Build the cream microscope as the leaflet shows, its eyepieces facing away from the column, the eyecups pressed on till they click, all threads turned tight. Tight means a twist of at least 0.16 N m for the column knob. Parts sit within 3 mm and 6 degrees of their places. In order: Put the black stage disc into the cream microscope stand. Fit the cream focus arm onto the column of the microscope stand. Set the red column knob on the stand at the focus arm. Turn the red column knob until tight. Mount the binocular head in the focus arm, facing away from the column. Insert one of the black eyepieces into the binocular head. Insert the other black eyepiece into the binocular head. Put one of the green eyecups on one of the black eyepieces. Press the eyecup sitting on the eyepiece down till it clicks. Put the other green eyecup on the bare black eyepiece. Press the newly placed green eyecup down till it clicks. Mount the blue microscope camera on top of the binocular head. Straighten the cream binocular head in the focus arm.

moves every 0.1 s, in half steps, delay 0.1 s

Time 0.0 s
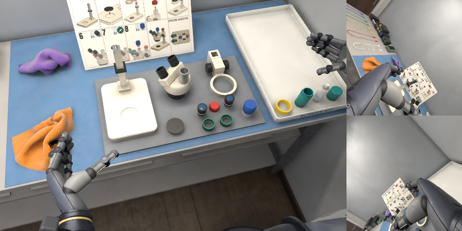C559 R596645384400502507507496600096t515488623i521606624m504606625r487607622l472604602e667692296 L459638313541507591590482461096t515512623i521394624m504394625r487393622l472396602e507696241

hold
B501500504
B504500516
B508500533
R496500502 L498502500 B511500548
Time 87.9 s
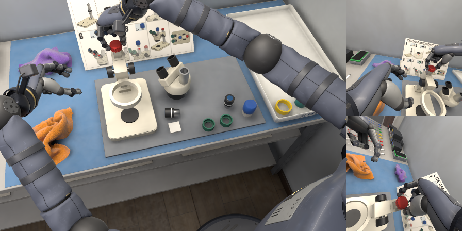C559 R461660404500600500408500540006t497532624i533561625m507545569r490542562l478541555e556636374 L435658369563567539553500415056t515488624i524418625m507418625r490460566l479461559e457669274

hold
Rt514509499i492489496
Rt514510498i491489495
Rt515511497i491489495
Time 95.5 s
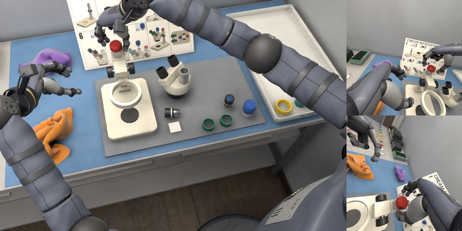C559 R461660404500600500408500540042t515521625i524579626m506576625r490540566l479539560e556636374 L435658369563567539553500415056t515488624i524418625m507418625r490460566l479461559e457669274

Rt500508500i500488500m500490500
Rt500498500i500494500m500495500
Rt500500499i500497500m500499500
Rt500509498i500496499m500495498l500500499
Rt501518496i499492498m500491497r500500497l500500497
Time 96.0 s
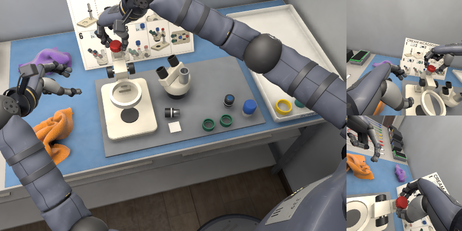C559 R460660404500600500408500540030t515523624i524569626m506569626r490540566l479539559e556636374 L435658369563567539553500415056t515488624i524418625m507418625r490460566l479461559e457669274

Rt502523494i499490497m500489496
Rt502518495i499492497m500491496r500500497l501500497
R500500500500502500500t501514496i499494498m500492497r500500497l501501497
R500500500500514502500
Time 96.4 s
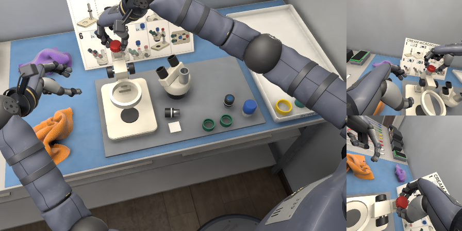C559 R461660404500600500409500541028t515525624i524568625m506568625r491540562l479539556e556636374 L435658369563567539553500415056t515488624i524418625m507418625r490460566l479461559e457669274

R500498500500528502500r500500497l500500498
R500498500500536500500r500500497l500500498
R500498500500536500500t504517496i499493498m499491497l500500498e492490495
R502498500500534500500t506519495i498492498m499490496r499501498l500501498e494484497
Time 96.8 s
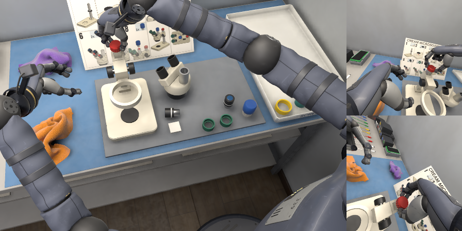C559 R460660404500600500420500560028t510525624i524567625m507569625r491540558l479540553e555636374 L435658369563567539553500415056t515488624i524418625m507418625r490460566l479461559e457669274

R502498502500530500500t509521494i498492498m499489496e496478498
R502498502500520500500t511521495m499488496l500501499
Rt512521495r500501499l500501499
hold
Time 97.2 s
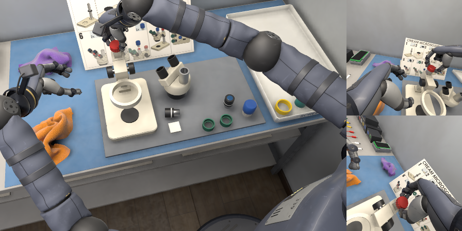C559 R460660404500600500430500571027t509525624i524567625m506568625r490541557l478541551e555633373 L435658369563567539553500415056t515488624i524418625m507418625r490460566l479461559e457669274

hold
Rt513521494i498491498r500502499
hold
Rt514521494
R500498498
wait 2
Rt514522493m500490496
Rt510516496i498492498m500493497
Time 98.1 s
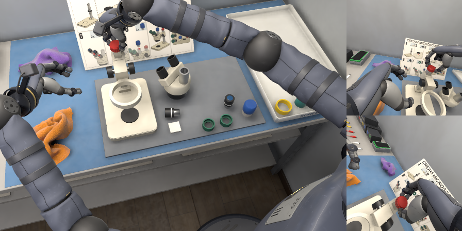C559 R461660405500600500430500571028t512525624i524568625m506568625r490543556l478541551e555633374 L435658369563567539553500415056t515488624i524418625m507418625r490460566l479461559e457669274

Rt503505499i499497499m500498499
R498494496t500499500i500501500m500501500
R498488496t500498500i500502500m500502500
R498480498t501497500i500503500m500503500e498480498 Le500500500
R502470498t501496500i500504500m500504500e498470500
R506466501500504498500t502491500i500510500m500510500r500498504l500500503e502464498
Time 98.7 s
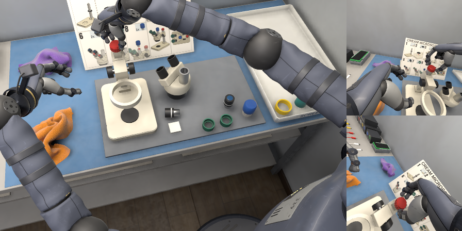C559 R460656404499600500430500571035t512521624i524572625m506572625r490543556l478541551e555629373 L435658369563567539553500415056t515488624i524418625m507418625r490460566l479461559e457669274

R515474506500514500500t502492500r500499504l500499503e507470507
R523484509500522500500t502495500i499506500r500498507l501498506e515482512
R533504510500528500500m501502500l500499504
R537518510500534500500t501499500r500500504l500500503
